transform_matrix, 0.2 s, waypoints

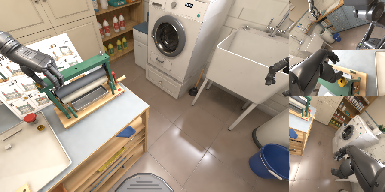R 335 -397 1162, 0 0 -100, 94 34 0, 33, tips 15 23 125, 24 70 126, 6 71 126, -10 40 66, -21 39 60. L 408 345 1096, 0 1 -100, 10 99 1, 34, tips 18 -26 123, 24 -75 125, 7 -75 126, -10 -40 66, -21 -39 59. Base. Head 0 50. Camera 71 -1 1438, 64 0 -77, 0 -100 0
right matrix: -0.344 0.939 -0.001 0.335 0.939 0.344 0.002 -0.397 0.002 0.000 -1.000 1.162; gripper: 0.033; thumb: 0.015 0.023 0.125; index: 0.024 0.070 0.126; middle: 0.006 0.071 0.126; ring: -0.010 0.040 0.066; little: -0.021 0.039 0.060
left matrix: -0.995 0.100 -0.002 0.408 0.100 0.995 0.012 0.345 0.003 0.011 -1.000 1.096; gripper: 0.034; thumb: 0.018 -0.026 0.123; index: 0.024 -0.075 0.125; middle: 0.007 -0.075 0.126; ring: -0.010 -0.040 0.066; little: -0.021 -0.039 0.059
base: 0.000 0.000 0.000
head: -0.001 0.873

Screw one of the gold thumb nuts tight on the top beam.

right matrix: -0.343 0.939 0.000 0.335 0.939 0.343 0.001 -0.398 0.001 0.000 -1.000 1.162; little: -0.021 0.039 0.059
left matrix: -1.000 0.004 -0.003 0.406 0.004 1.000 0.012 0.351 0.003 0.012 -1.000 1.096; gripper: 0.042; thumb: 0.017 -0.018 0.124
